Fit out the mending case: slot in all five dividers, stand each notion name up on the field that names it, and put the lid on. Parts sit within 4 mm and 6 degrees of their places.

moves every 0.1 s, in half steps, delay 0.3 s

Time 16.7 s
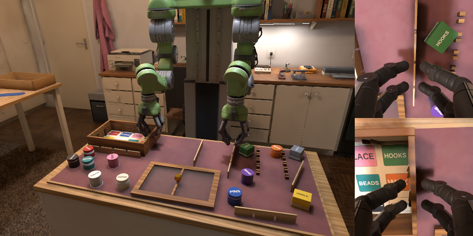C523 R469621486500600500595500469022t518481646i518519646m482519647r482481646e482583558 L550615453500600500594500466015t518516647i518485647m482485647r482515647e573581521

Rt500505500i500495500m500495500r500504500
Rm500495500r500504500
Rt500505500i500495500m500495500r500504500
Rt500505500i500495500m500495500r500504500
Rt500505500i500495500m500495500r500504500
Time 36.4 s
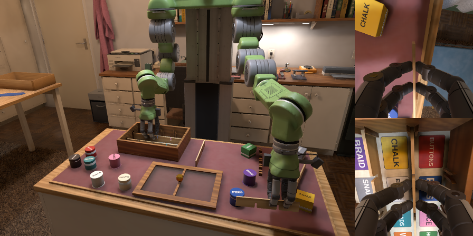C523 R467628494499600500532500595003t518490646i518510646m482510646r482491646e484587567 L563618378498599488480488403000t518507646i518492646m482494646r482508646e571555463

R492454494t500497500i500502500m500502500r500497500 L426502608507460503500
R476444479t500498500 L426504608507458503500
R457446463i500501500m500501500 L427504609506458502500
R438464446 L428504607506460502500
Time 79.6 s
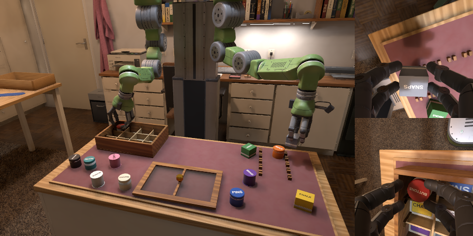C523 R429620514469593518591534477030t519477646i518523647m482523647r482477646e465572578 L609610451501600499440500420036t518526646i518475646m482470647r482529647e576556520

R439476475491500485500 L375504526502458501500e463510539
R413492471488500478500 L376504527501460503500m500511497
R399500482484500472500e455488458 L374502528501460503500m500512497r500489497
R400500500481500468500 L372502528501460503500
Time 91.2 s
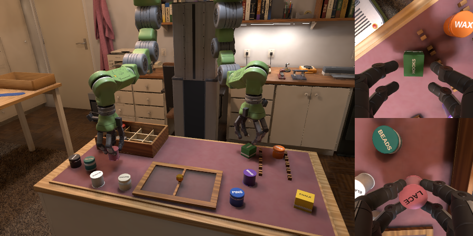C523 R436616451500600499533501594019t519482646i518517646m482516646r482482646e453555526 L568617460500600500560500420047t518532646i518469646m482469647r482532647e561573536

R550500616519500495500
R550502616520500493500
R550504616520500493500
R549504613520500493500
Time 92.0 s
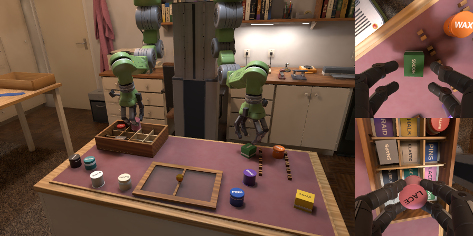C523 R454606491507598520532479592019t519482646i518517646m482516646r482482646e461553552 L568617461500600500560500420047t518532646i518469646m482469647r482532647e561573535

R507522516
hold
hold
hold
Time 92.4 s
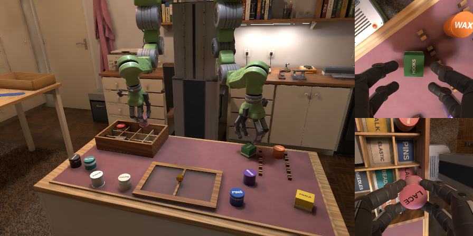C523 R459609502509596526532472591019t519482646i518517646m482516646r482482646e463555561 L568616461500600500560500420047t518532646i518469646m482469647r482532647e561573535

hold
R500520504502498501500 L501522503
R500540504 L499542502
R498550504503500499500 L499548502
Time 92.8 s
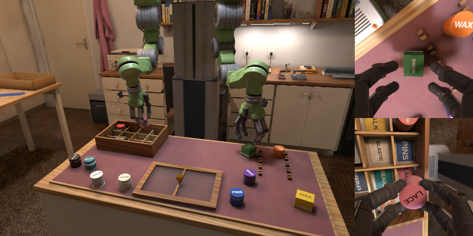C523 R459610502510596527531472591019t519482646i518517646m482516646r482482646e463556562 L568617461500600500560500420047t518532646i518469646m482469647r482532647e561573535

R499548502 L499540502t500498500i500503500m500503500r500497500
R499542502 L499526502t500495500i500505500m500505500r500495500
R501530503t499506498i500492497m500492497r500510496 L501512503m500505500r500495500
R501516503t500502499i500497499m500497499r500503499 Lt500495500i500505500m500505500r500495500
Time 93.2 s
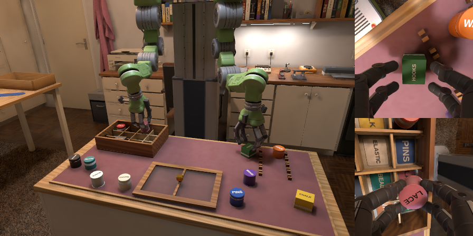C523 R459617503510595529531469590019t519482646i518517646m482516646r482482646e463560561 L568624461500600500560500420047t518532646i518469646m482469647r482531647e561576536

R499506502t500499500i500501500m500501500r500499500 Lt500495500i500505500m500505500r500495500
Rt500499500i500501500m500501500r500499500 L499502502t500499499i500502499m500503499r500497499
Rt500498500i500502500m500502500r500498500 Lt500496499i500507498m500508498r500492498
Rt500498500i500502500m500502500r500498500 Lt500492497i500512496m500513496r500487496
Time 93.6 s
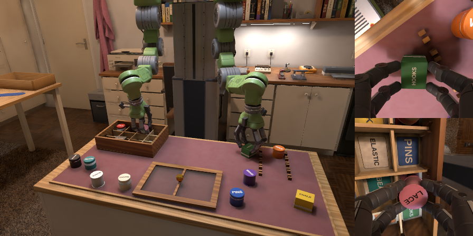C523 R459623503510595529531470590021t519481646i518518646m482517646r482481646e463564561 L568626461500600500560500420038t518527647i518473647m482473647r482527647e561577537

Rt500495500i500506500m500506500r500495500 L499502502t500491498i500513497m500514496r500486496
Rt500494500i500506500m500506500r500494500 Lm500513496
Rr500496500 Li500512497
hold
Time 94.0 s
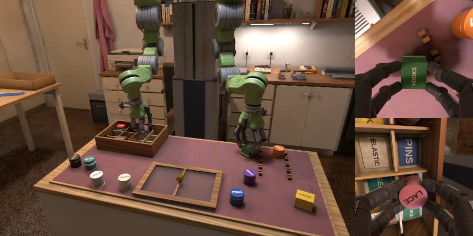C523 R459623503510595529531470590026t519478646i518520646m482520646r482479646e463564561 L568626461500600500560500420036t518526646i518474646m482475646r482526647e561577537

Rt499497501 L499500502
R500496500508500497500t499500500 L499494502
R500490500515500495500t500501500 L499484502
R501490503517500496500t500502500 L499464502
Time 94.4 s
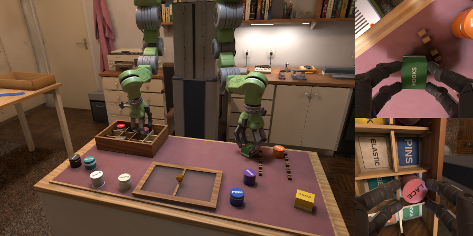C523 R459622503510595529531470590036t519473646i518525646m482525646r482474646e463564561 L568626461500600500560500420035t518526646i518475646m482475646r482526646e561577537

R503496510513500495500 L497440501
R504500512508500497500 L482418506502504501500
R502500512 L459412511504512500500
R501496509 L420440515507522499500
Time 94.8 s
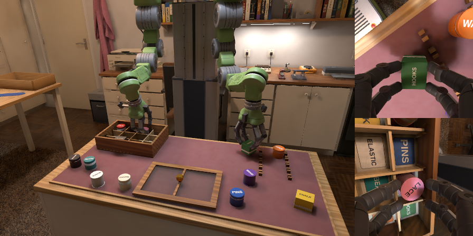C523 R459620503512592538530460587035t518474646i518525646m482525646r482474646e462560556 L568621461500600500560500420035t518526646i518475646m482475646r482526646e561575536

R498488504 L388478521510530497500
R492474493498506504500t500504499i500495499m500495499r500505499 L371498525512536498500
R482466480499516508500t500501500i500500501m500500501r500501500 L370502527513536501500
R467476460496532516500m500501500 L373504535512536503500
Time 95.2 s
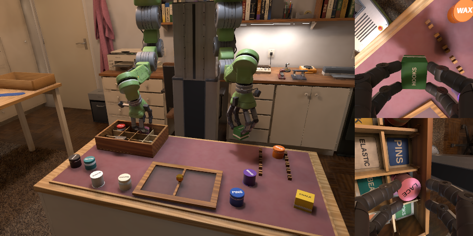C523 R460619505513591540530458586035t518474646i518525646m482525646r482474646e462558556 L556606463501600503551502414035t518526646i518475646m482475646r482526646e560567535

R454492444494546521500i500502501e483494463 L377504542512536503500
R447500435491552522500m500501500e481494458 L378502550512536503500
R443500433490554524500t500499500e479492457 L380502557512536503500
R443502433488556523500e477504456 L383502560513536505500e461468490
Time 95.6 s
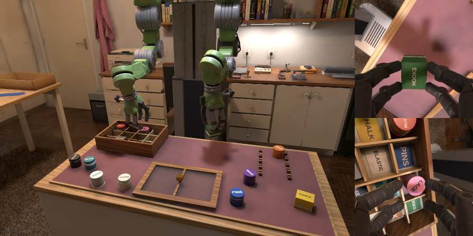C523 R454614498512593536547463580033t518476646i518525647m482524646r482476646e461555553 L529606469504599511527509404035t518526646i518475646m482475646r482526646e554563533

R443502433489558521500e477508456 L383500560513534505500e455464488
R444500432488558519500e485502474 L384502561513534505500e449472483
R444500432486558518500 L385502559512534507500
R444500432487558516500e485500474 L390502557514532508500e440472482
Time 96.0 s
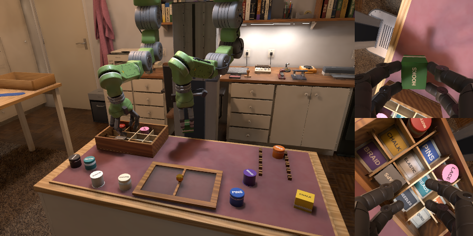C523 R442614484509596526580478556034t518475646i518525647m482525647r482476646e456555544 L504606481507598519500519402035t518526646i518475646m482475646r482526646e546559532

R444502432487558516500e487496479 L402504550512528507500e441464485
R444502432486560514500 L431518537508520506500
R444502432485560509500 L461530521505512504500
R447500433485554509500 L485524509
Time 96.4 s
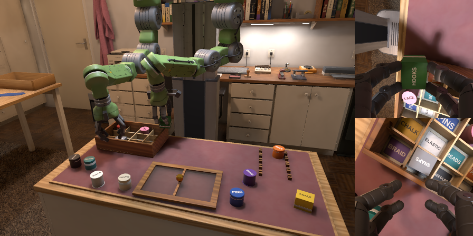C523 R430614469505599514598492519034t518475646i518525647m482525647r482476646e451555535 L480606493509596526476527407035t518526646i518475646m482475646r482526646e534554529

R452504437486548507500
R462512450489532506500
R473516465494516504500
R488512482
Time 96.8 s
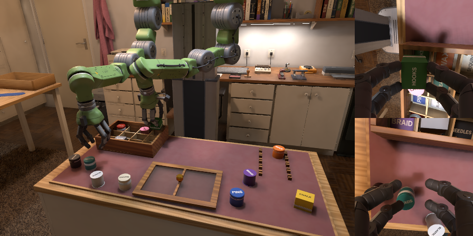C523 R418614454502600504598499478034t518475646i518525647m482525647r482476646e445554525 L472610497510595528469530410035t518526646i518475646m482475646r482526646e527554527

hold
R502504501
hold
hold
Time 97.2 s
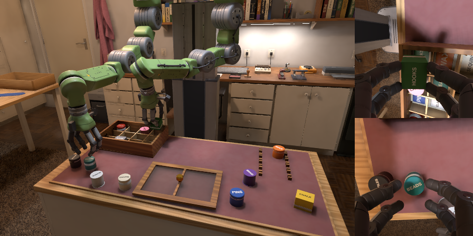C523 R413616447501600501594500467034t518475646i518525647m482525647r482476646e441550519 L473610497510596528469529410035t518526646i518475646m482475646r482526646e528554528

L502502501
hold
hold
R504500502 L504502502
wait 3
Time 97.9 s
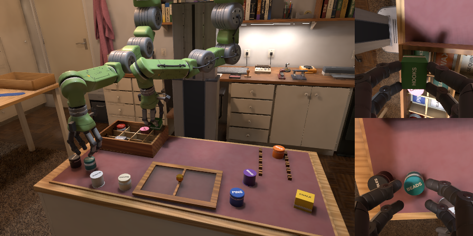C523 R413617447500600501595500468034t518475646i518525647m482525647r482476646e441550519 L473610497510596528469530410035t518526646i518475646m482475646r482526646e528554527

R504518502 L502520501
R504536502498500499500 L502538501500502500500
R502544501 L502546501
R500536500t500502500i500496499m500497500r500502500 L502544501
R502524501499500502500t500504500i500494499m500495500r500504500 L502538501
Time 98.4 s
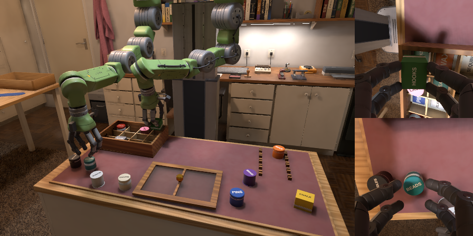C523 R413618447500600501595500467034t518475646i518525647m482525647r482476646e441551519 L473612497510596528469529410035t518526646i518475646m482475646r482526646e528555527

R502512501t500504500i500494500m500495500 L504528502t500494498i500509498m500509498r500490497
Rt500504500i500496500m500495500r500504500 L504514502t500498499i500503499m500503499r500497499
R503500503t500504500i500496500m500495500r500504500 Lt500501500i500499500m500499500r500501500
Rt500505500i500499500m500495500r500504500 L501502503t500501500i500499500m500499500r500501500
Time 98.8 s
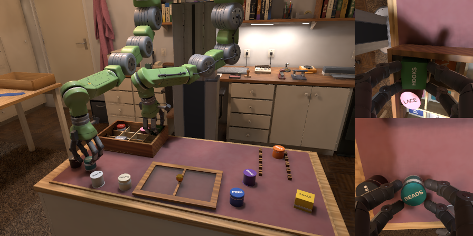C523 R413626447501600500595500468030t518477646i518522646m482523647r482477646e441552518 L473621497510595528468530410035t518526646i518475646m482475646r482526646e528560527

Rt500501500i500498500m500498500r500501500 Lt500502500i500498500m500498500r500502500
Rt500504498i500493497m500494497r500506498 Lt500502500i500498500m500498500r500502500
Rt500507497i500487495m500489495r500511496 Lt500503500i500497500m500497500r500503500
Rt500509497i500486495m500487495r500513496 Lt500502500
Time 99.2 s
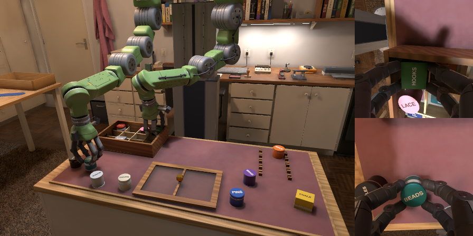C523 R413626447500600500595500468023t518480647i518519647m482519647r482480647e441553519 L473622497510596528468530410038t518527646i518473646m482473646r482527647e528561527

Rr500512496 Lt500501500
Rt500508497i500489496 L502496501505500498500
L502492501510500497500
R502494501 L505492504510500497500
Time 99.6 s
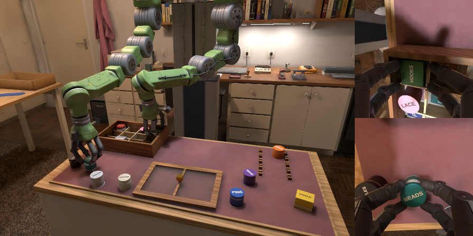C523 R413626447500600500595500468020t519481646i518517646m482517646r482482646e441553519 L473622497510596528468530410044t518530646i518471646m482471646r482530647e528561527

R502484501 L506498511508500497500
R505462504 L508500512
R509444510 L506498511502500501500i500499500
R524430525 L505494509m500498501
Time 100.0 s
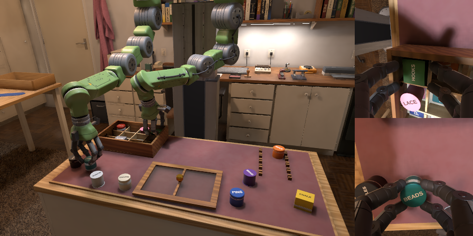C523 R413626447500600500595500468020t519482646i518517646m482516646r482482646e441553519 L473621497511594533469535412044t518530646i518470646m482470646r482531647e526559525

R544426546 L505486504t500498500i500502500m500502500r500497500
R565448568 L510466496
R579476582 L519450484497500501500t500495499i500508499m500509498r500492498
R585494589 L549462455493500501500t500501500i500500501m500500501r500499500
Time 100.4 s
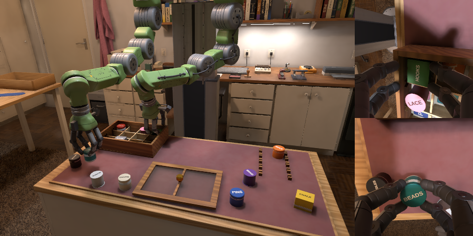C523 R415615449500600499595500468020t519482646i518517646m482516646r482482646e443553522 L474620499512593535469537412045t518530646i518470646m482470646r482531647e527558526

R587500589 L579486429490500503500t500497499i500504499m500504499r500495499
R587504588 L595500411490500504500t500499501i500499501m500498501r500501501
R587506588 L598502408490500504500t500498500i500504499m500504499r500497500
R580512580 L598502408488500504500t500500501i500499501m500498501r500502501
